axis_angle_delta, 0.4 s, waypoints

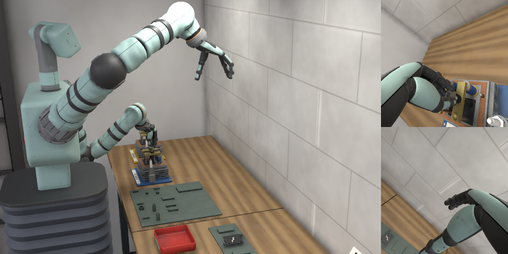R 484 -284 1464, 0 0 -100, 100 0 0, 81, tips 13 -10 103, 18 89 104, 3 90 105. L 379 343 1035, 0 0 -100, -63 -78 0, 7, tips 13 -29 105, 21 -48 106, 5 -48 106. Base. Camera 85 -1639 1756, 22 93 -30, 97 -24 -3

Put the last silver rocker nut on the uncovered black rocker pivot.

right position: 0.0 -0.1 0.0; rotation: -0.23 0.97 0.04 0.1
left position: 0.0 0.1 -0.7; rotation: -0.46 0.34 -0.82 0.2; gripper: 0.0; thumb: 0.1 -1.1 -0.3; index: -0.2 0.7 -0.2; middle: 0.0 0.7 -0.3
base: -0.1 0.0 0.0
